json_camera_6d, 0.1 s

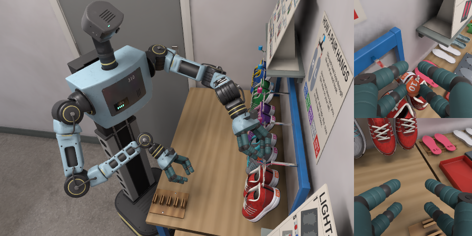R 37 235 1037, 76 65 -2, -54 61 -58, 31, tips 19 -24 131, 19 24 131, -19 24 131, -19 -24 131. L 264 110 801, 43 88 -20, -89 38 -25, 11, tips 18 14 131, 19 -14 131, -19 -14 131, -19 14 131. Base. Camera 1835, -12 -73 -67
{"right": {"position": [0.037, 0.235, 1.037], "rotation": [0.362, -0.451, -0.816, -0.537, 0.615, -0.578], "gripper": 0.031, "thumb": [0.019, -0.024, 0.131], "index": [0.019, 0.024, 0.131], "middle": [-0.019, 0.024, 0.131], "ring": [-0.019, -0.024, 0.131]}, "left": {"position": [0.264, 0.110, 0.801], "rotation": [0.143, -0.285, -0.948, -0.890, 0.382, -0.249], "gripper": 0.011, "thumb": [0.018, 0.014, 0.131], "index": [0.019, -0.014, 0.131], "middle": [-0.019, -0.014, 0.131], "ring": [-0.019, 0.014, 0.131]}, "base": [0.000, 0.000, 0.000]}

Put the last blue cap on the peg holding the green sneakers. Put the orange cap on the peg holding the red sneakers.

{"right": {"position": [0.037, 0.235, 1.037], "rotation": [0.362, -0.451, -0.816, -0.537, 0.614, -0.578], "gripper": 0.032, "thumb": [0.019, -0.024, 0.131], "index": [0.019, 0.024, 0.131], "middle": [-0.019, 0.024, 0.131], "ring": [-0.019, -0.023, 0.131]}, "left": {"position": [0.265, 0.113, 0.803], "rotation": [0.143, -0.285, -0.948, -0.890, 0.383, -0.249], "gripper": 0.012, "thumb": [0.018, 0.014, 0.131], "index": [0.019, -0.014, 0.131], "middle": [-0.019, 0.010, 0.118], "ring": [-0.019, -0.011, 0.118]}, "base": [0.000, 0.000, -0.001]}
